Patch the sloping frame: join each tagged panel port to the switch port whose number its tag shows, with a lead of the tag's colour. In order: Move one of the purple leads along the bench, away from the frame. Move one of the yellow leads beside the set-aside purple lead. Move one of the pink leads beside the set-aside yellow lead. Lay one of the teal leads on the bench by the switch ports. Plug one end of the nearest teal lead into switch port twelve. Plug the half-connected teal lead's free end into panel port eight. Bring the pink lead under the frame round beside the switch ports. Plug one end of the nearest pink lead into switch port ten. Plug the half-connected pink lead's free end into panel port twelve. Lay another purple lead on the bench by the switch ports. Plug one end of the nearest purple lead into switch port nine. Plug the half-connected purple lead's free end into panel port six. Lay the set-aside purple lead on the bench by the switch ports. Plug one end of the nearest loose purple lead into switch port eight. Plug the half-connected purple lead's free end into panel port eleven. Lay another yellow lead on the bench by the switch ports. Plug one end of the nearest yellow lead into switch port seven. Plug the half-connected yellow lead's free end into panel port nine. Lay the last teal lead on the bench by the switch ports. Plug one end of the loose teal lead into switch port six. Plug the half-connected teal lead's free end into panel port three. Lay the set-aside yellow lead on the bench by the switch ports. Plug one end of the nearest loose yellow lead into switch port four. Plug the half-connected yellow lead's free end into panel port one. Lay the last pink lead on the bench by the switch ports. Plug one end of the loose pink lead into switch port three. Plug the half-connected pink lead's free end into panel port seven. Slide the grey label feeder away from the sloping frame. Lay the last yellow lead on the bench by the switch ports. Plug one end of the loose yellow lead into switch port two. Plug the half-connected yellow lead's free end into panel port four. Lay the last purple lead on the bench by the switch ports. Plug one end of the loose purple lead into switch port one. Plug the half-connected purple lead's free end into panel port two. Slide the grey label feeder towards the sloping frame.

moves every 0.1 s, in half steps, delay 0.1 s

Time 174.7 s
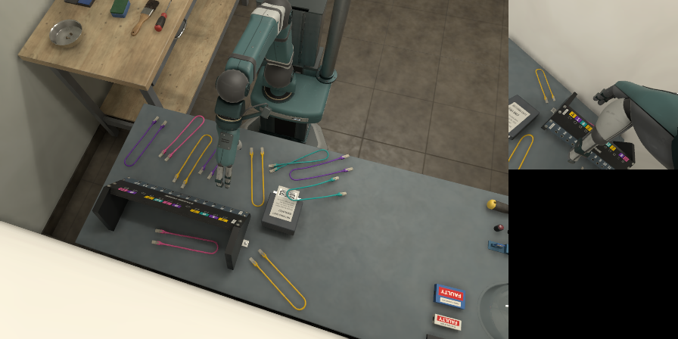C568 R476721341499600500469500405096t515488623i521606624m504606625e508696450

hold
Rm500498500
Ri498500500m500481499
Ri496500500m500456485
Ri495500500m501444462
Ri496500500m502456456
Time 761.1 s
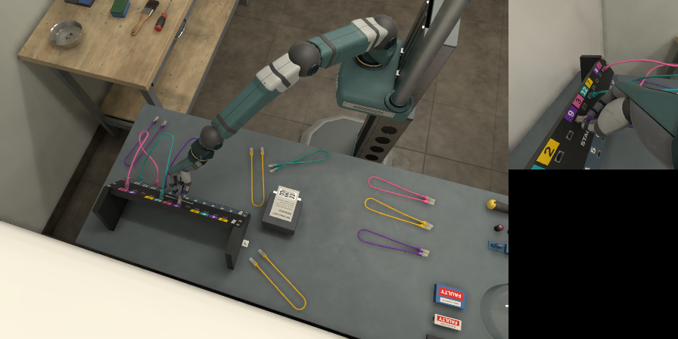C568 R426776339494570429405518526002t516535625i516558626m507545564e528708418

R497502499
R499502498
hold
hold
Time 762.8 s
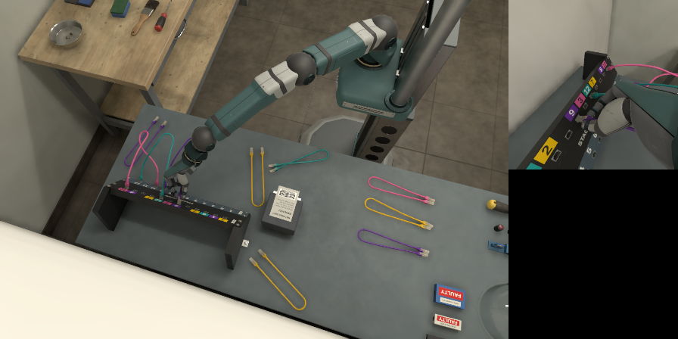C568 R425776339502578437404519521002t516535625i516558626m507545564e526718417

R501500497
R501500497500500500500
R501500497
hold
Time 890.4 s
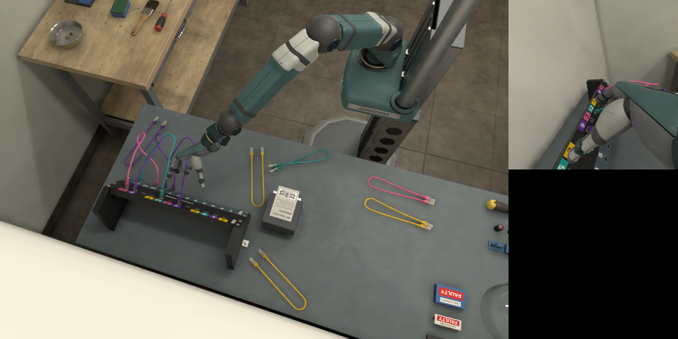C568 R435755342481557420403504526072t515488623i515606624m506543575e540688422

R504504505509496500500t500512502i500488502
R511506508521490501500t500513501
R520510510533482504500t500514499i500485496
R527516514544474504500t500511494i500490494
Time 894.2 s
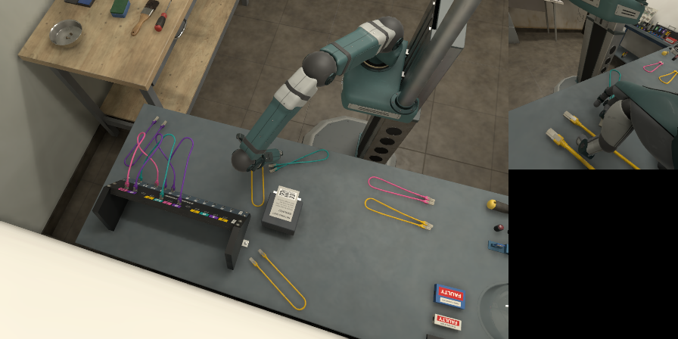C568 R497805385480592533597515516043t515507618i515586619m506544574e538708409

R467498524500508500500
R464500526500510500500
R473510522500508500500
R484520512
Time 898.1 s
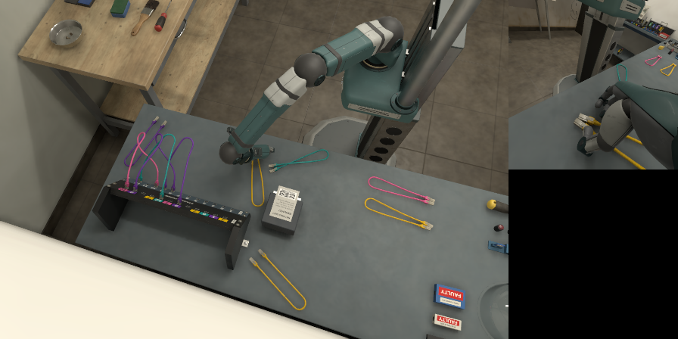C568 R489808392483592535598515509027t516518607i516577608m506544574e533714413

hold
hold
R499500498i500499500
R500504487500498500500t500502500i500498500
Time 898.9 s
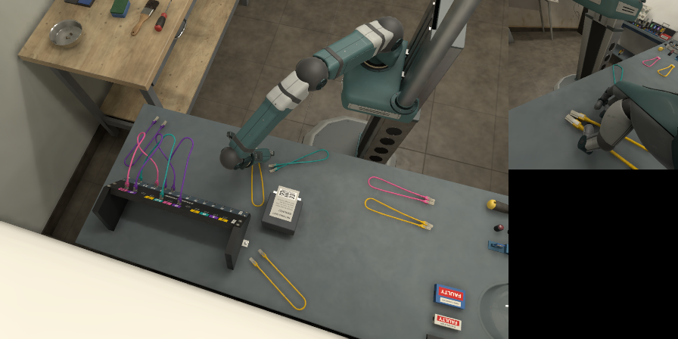C568 R489807386482592534598515512022t516521606i517573607m506544573e534716411

R499502494498498501500i500501501
R500500500t500499500
hold
hold
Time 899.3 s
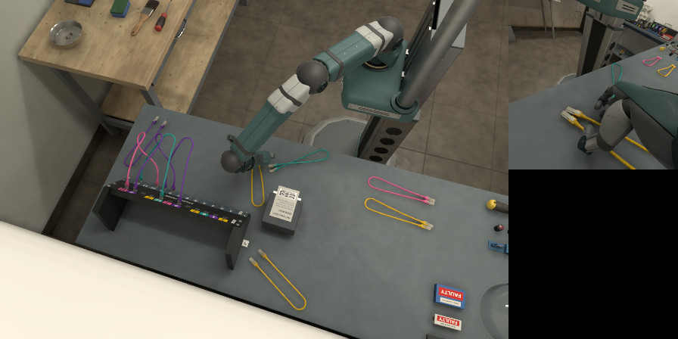C568 R489808384481592534598515513023t516520606i517573608m506544574e534718409

hold
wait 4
R493500519497500499500
R488502535496498495500
R487508539496498495500
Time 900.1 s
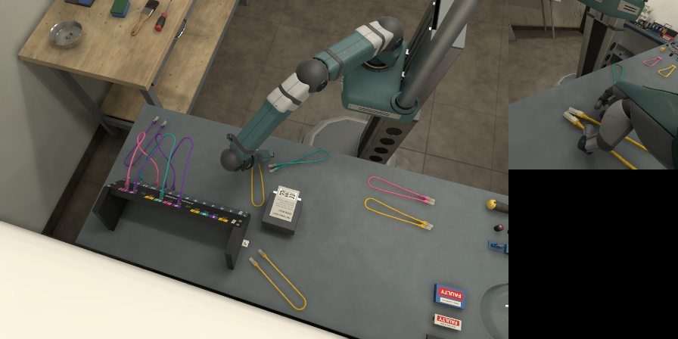C568 R489808385481592533598515513023t516521606i517573608m506544574e534717410

R490516531496498497500
R494520516497498499500
R498522505t501505501i501495500
R500516500500500500500
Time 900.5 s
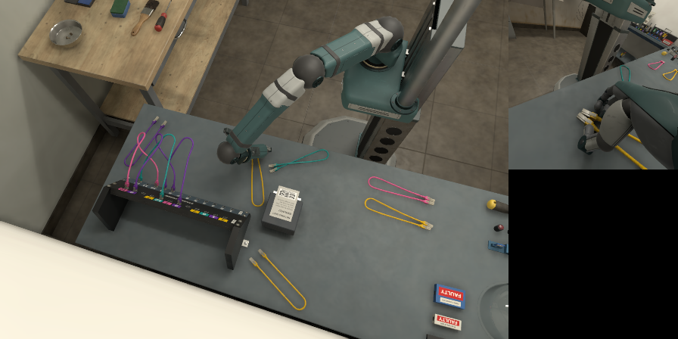C568 R487811391483594530598513514023t516521606i517573608m506544574e531716413

R500510500t501504500i501495500
Rt500502500i500495500
R500500500t500501500i500495500
Rt500502500i500495500
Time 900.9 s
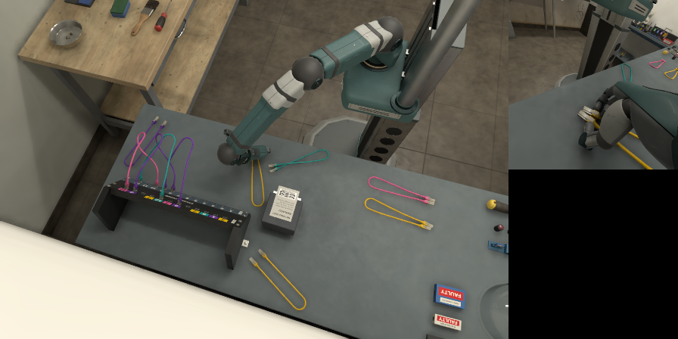C568 R486813392484594530598513514015t517525607i518567608m506544574e531719413

Rt500503500i500495500
Rt500499499i500499499
Rt500501499i501498499m500500499
Rt500504498i501495497m500500497
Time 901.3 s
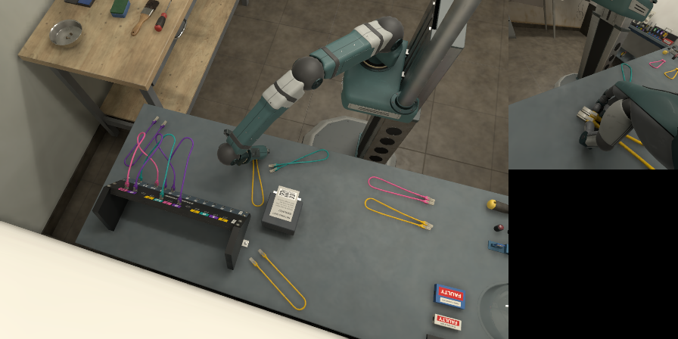C568 R486813391483594530598513514012t517526607i517564609m506544574e531718413

Rt500507498i501494497
Rm500500497
Rt500507498i501492497m500500497
Rm500500497
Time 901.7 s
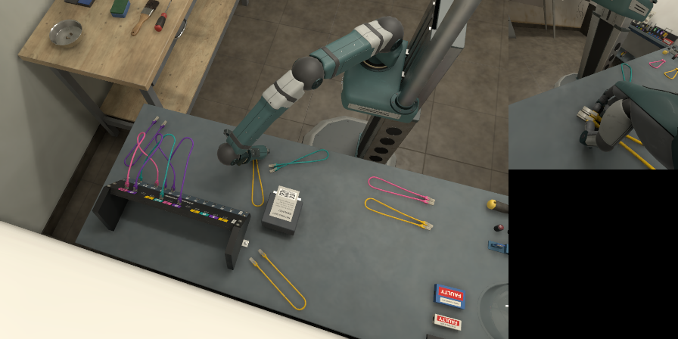C568 R486813391483594530598513514012t517527607i518564608m506544570e531718413

R501498502m500500497
R501488502i502491496m500500497
R500472500m500500497
R501454497m500500497
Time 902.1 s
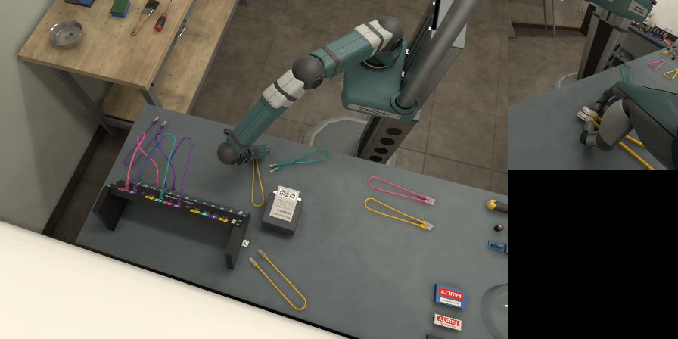C568 R486811391483594530598513514011t517528607i518564609m506544567e531718413

R502442495500498500500m500500497
R506428489m500501498
R509416481500496500500m500501498
R509402478500494500500t501507496i501492496m500501499
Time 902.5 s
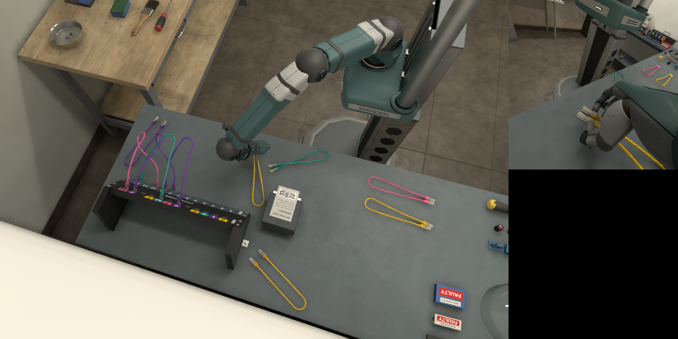C568 R487798390483594530598513515011t517527607i518563608m506544563e533710414

R508394479498494501500
R506384484497496504500
R504378489497498504500
R504376494498500505500
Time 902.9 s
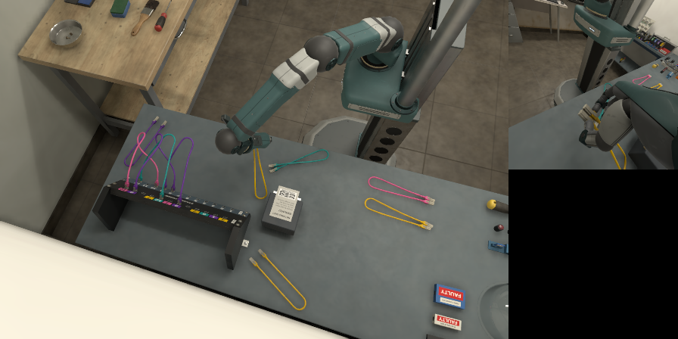C568 R489779386481594528597515518012t518528607i518564608m506545563e538698414

R503378496496500506500
R503388496496500506500t499506496
R501402497495498504500
R501418497497498504500
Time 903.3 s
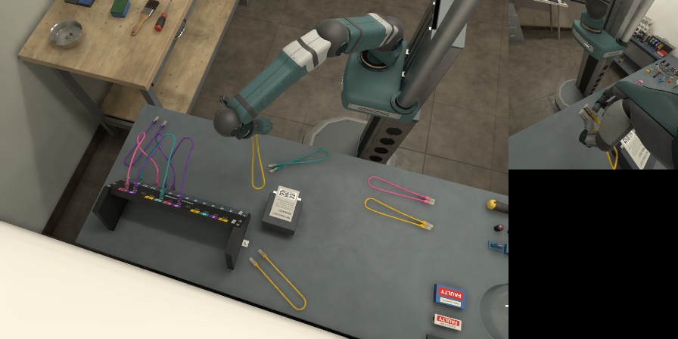C568 R489754384477594525596519518012t518528607i518564608m506545563e544687417

R501434497497500504500
R502450499
R502466499
R500484500500500500500
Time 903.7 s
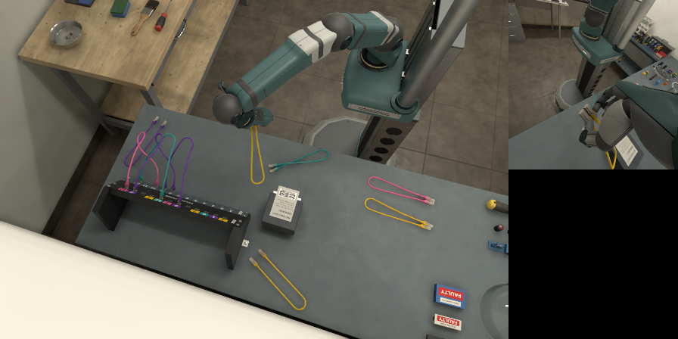C568 R489738384474594523596522518012t518528607i518564608m506545563e546683419

R500496500
hold
hold
hold
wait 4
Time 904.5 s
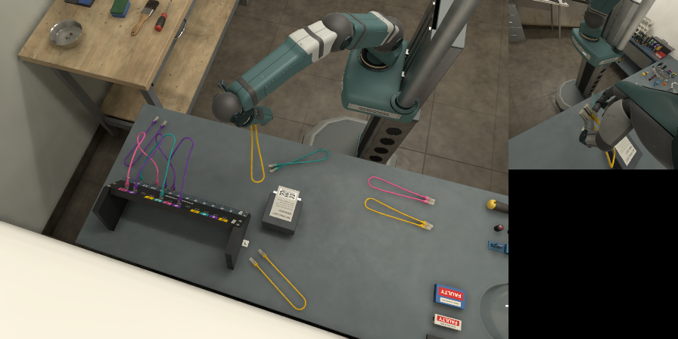C568 R489737384474594523596522518012t518528607i518564608m506545563e546683419

hold
hold
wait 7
Rt499506497
hold
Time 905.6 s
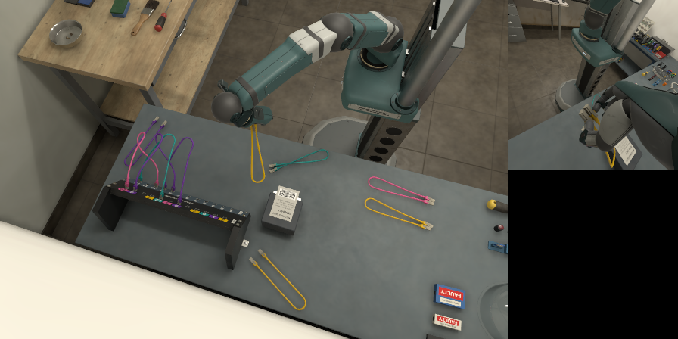C568 R489737384474594523596522518012t518528607i518564608m506545563e546683419

hold
hold
hold
hold
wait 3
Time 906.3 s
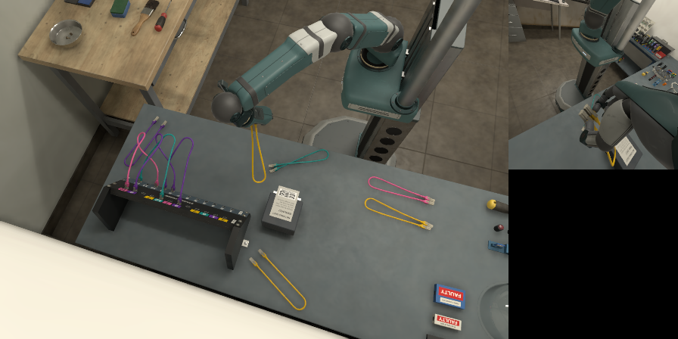C568 R489737384474594523596522518012t518528607i518564608m506545563e546683419

hold
hold
hold
hold
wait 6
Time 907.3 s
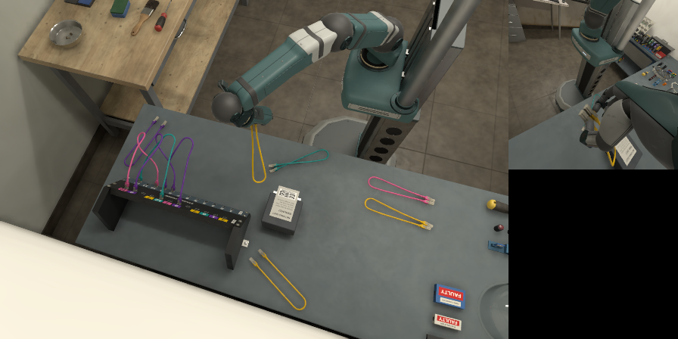C568 R489737384474594523596522518012t517528607i518564608m506545563e546683419

hold
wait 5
R498500501501508506500
R496504502501518513500
R495506504502528519500
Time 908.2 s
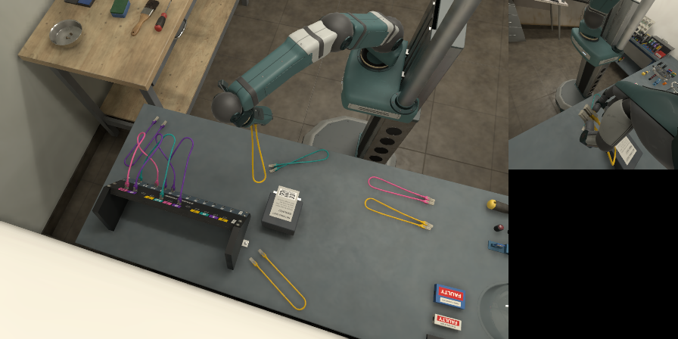C568 R489737384474594523596522518012t517528607i518564608m506545563e546683419

R492506506502536523500
R490508507502546528500
R487508506500552529500
R486510507498554529500
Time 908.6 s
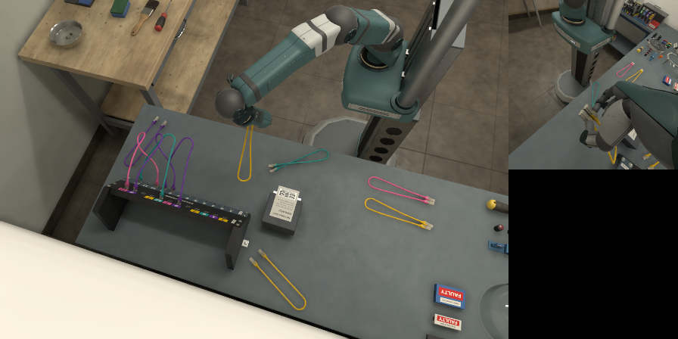C568 R487738385466588533592539493012t517528607i518564608m506545563e548679421

R486510507496554529500
R486510509495554527500t500506496
R486508509494556525500
R486508507493556523500
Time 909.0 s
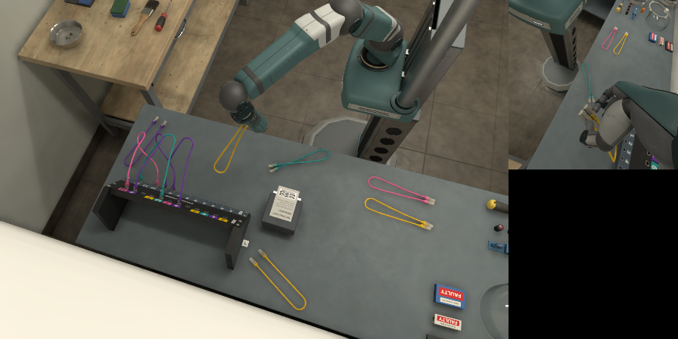C568 R484741387464582545573555459012t517528607i518564608m506545563e551674425

R486508507491556522500
R484508508488556521500
R485508509487556519500
R485508509486556518500
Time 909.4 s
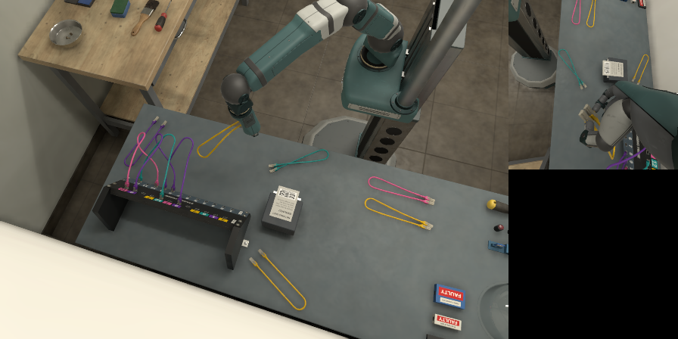C568 R482742388471580553545560434012t518528607i518564608m506545563e553670429

R486508507484558518500
R485506509482558517500
R485506509481556516500
R485506509480556514500
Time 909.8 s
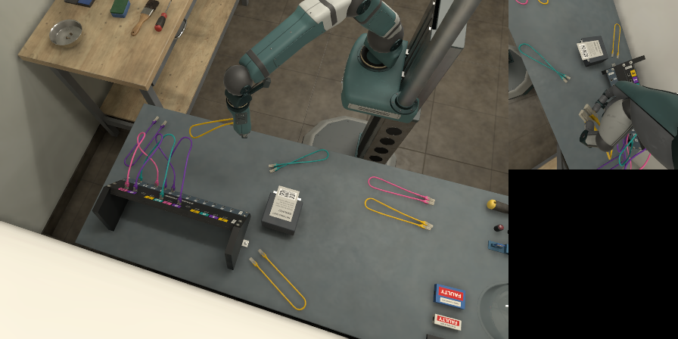C568 R479744390485583554501554416012t518528607i518564608m506545563e556666433

R485506509477556513500
R485506511476556514500
R488506512475554512500
R488508512475552512500
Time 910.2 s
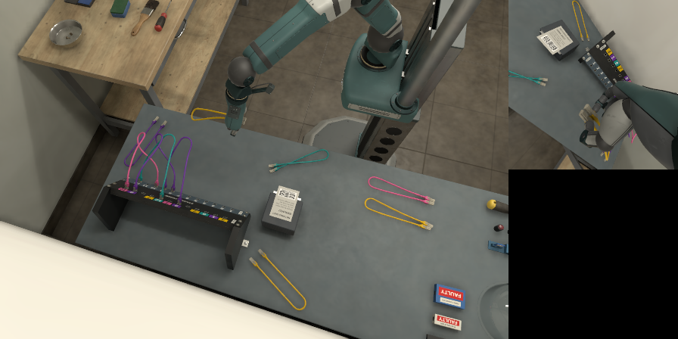C568 R476746392497590544461539417012t518528607i518564608m506545563e559663437

R486508513472552511500
R486506513469554510500
R487506515468552511500
R487506515467550509500
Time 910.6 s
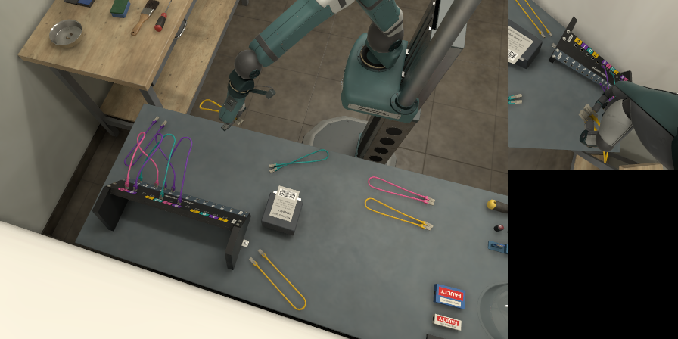C568 R473748393503597525429520432012t518528607i518564608m506545563e563660442

R487508515464550508500
R487508515464550508500
R488510517461548507500
R490510516460546508500
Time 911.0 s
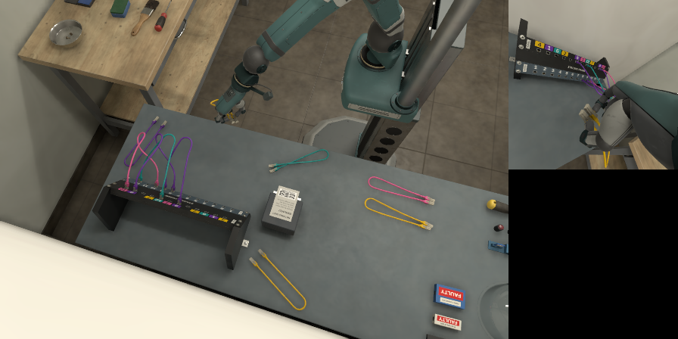C568 R471749395502600499409501459012t518528607i518564608m506545563e566657445

R490510516460544508500
R488510517457542507500
R488512517455542508500
R490512516454540506500
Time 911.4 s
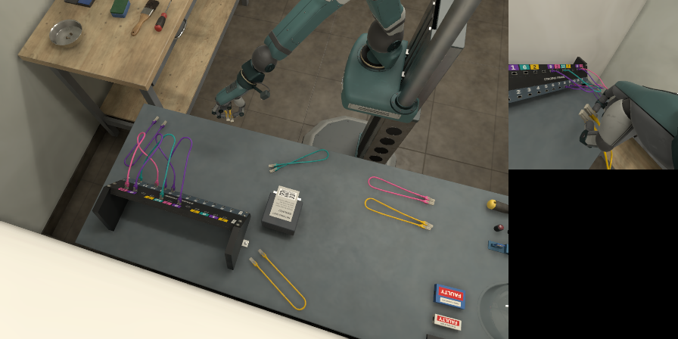C568 R468751397493596473401490488012t518528607i518564608m506545563e567656447

R490514516452538505500
R490514516450536506500
R489518514450532506500
R488532508452528505500
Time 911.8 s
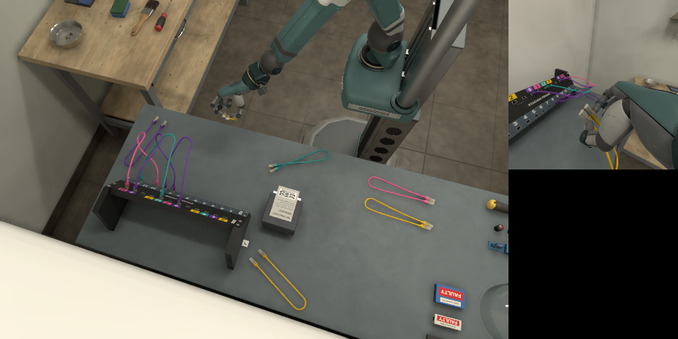C568 R465753399476579444404488524012t518528607i518564608m506545563e565657448

R486550498456522505500
R484574485471512505500
R483588473487502501500
R483594464497496499500
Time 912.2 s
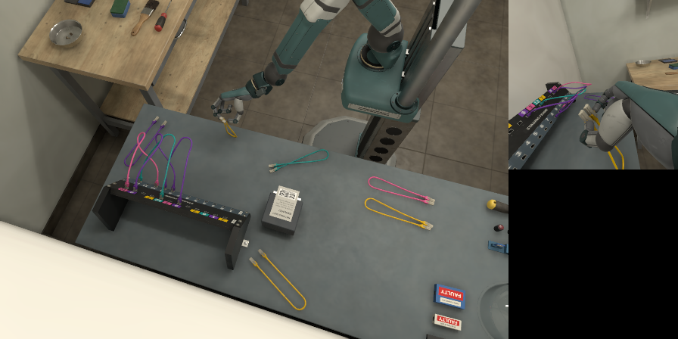C568 R462760398464560429409495541012t518528607i518564608m506545563e555663444

R480590457500494500500
R478582453501492502500t499506497
R476578449500492500500t501506498i501494498
R476574445500492500500i500497500
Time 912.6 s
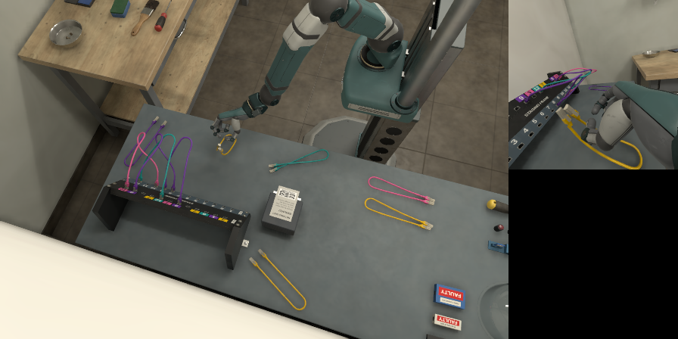C568 R458781389466558426408495538003t517533604i519557605m506545563e541677436

R475570443500492500500t500501502i499499503m500499512
R475568443500492500500t500501503i500499503
R476566445500494500500t499502502i500498502
R479560455500494500500t500504501i501496500
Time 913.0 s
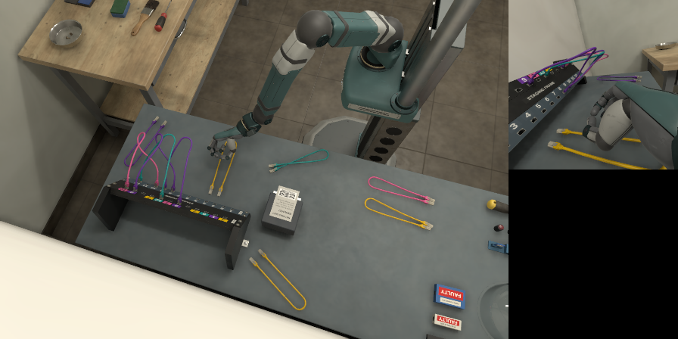C568 R453796377471558424406495533000t518536605i519555607m506543571e533692428

R482552462t500504500i500497500
R487542473500496500500t500504500
R491534482t500504500
R494528487t500501499i500498499
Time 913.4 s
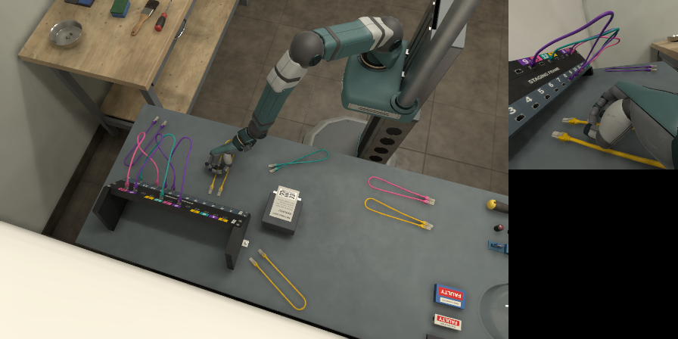C568 R450808368473558423405496530000t518539606i519552608m506544575e530704423

R496524491t500501498i500497498m500500497
R497514495i501497498
Rt501503498i501496498m500500497
R500504500500500500500t501506497i501494497m500500497
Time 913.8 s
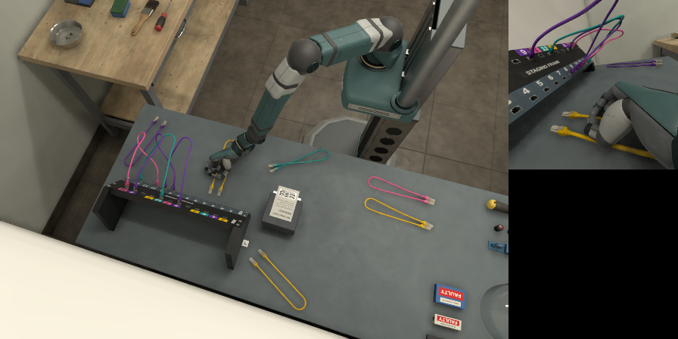C568 R448812366474558423404496529000t517539606i519551607m506544572e529709421

Rt501507497i501493497m500500497
Rm500500497
Ri501494497m500500497
Rt501508496m500500497
